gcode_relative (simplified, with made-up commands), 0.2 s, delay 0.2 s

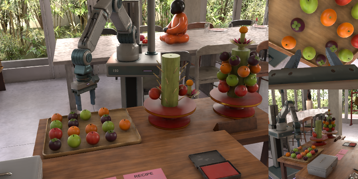R 641 -133 101, 0 0 -100, 83 -56 0, 69. Base. Camera 1686 183 590, -93 -8 -37, -8 100 -2

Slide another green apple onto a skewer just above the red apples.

G91 G1 X-8.5 Y-4.7 Z-20.9 A0.0 B0.0 C0.7 S69.4
